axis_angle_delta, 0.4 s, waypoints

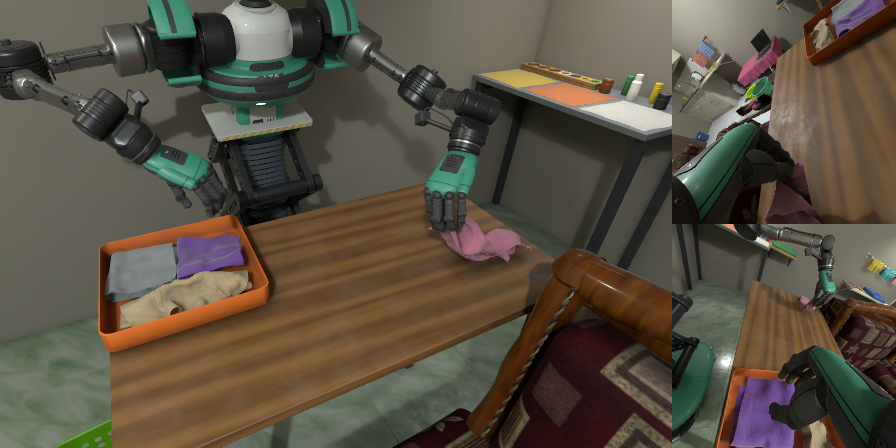R 430 -258 136, -17 8 -98, 43 90 0, 36, tips 15 22 125, 21 72 126, 4 73 125, -13 73 122, -27 75 110. L 656 140 104, 10 6 -99, -41 91 1, 0, tips 14 -43 126, 21 -51 126, 4 -51 127, -13 -47 122, -28 -48 109. Base. Camera 1140 -333 541, -73 38 -56, 46 89 1

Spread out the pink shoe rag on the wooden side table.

right position: 0.5 1.5 1.5; rotation: 0.35 0.55 -0.75 15.4; gripper: 3.4; thumb: 0.0 0.2 0.0; index: 0.0 -0.1 0.0; middle: 0.0 -0.1 0.0; ring: 0.0 -0.1 0.0; little: 0.0 -0.1 0.0
left position: -1.5 0.0 4.6; rotation: -0.20 0.18 0.96 4.7; thumb: 0.2 -1.6 -0.5; index: -0.1 1.0 -0.4; middle: 0.1 0.6 -0.3; ring: 0.0 0.0 0.0; little: 0.0 -0.1 0.0
base: 0.0 0.0 0.0
